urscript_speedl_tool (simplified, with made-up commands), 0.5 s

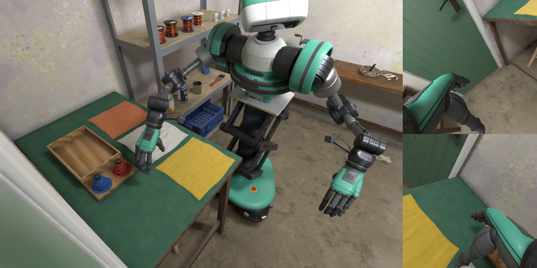R -190 613 511, 0 100 1, -40 1 -92, 96, tips 15 -12 123, 21 104 125, 4 106 125, -13 107 122, -28 102 104. L 442 654 369, 0 100 0, 65 0 76, 96, tips 15 12 123, 21 -106 124, 4 -106 125, -13 -107 122, -28 -104 102. Base. Camera 1488, -1 68 73, 100 1 0

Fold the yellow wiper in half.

right: speedl(in_tool([0.097, 0.047, 0.000, 0.00, 0.00, -0.15]), a=5)
right: rq_move(1)
right: set_thumb([0.000, 0.000, 0.000])
right: set_index([0.000, 0.000, 0.000])
right: set_middle([0.000, 0.000, 0.000])
right: set_ring([0.000, 0.000, 0.000])
right: set_little([0.000, 0.000, 0.000])
left: speedl(in_tool([0.000, 0.000, 0.000, 0.00, 0.00, 0.00]), a=5)
left: rq_move(0)
left: set_thumb([0.000, 0.000, 0.000])
left: set_index([0.000, 0.000, 0.000])
left: set_middle([0.000, 0.000, 0.000])
left: set_ring([0.000, 0.000, 0.000])
left: set_little([0.000, 0.000, 0.000])
set_base([-0.006, -0.017, -0.153])
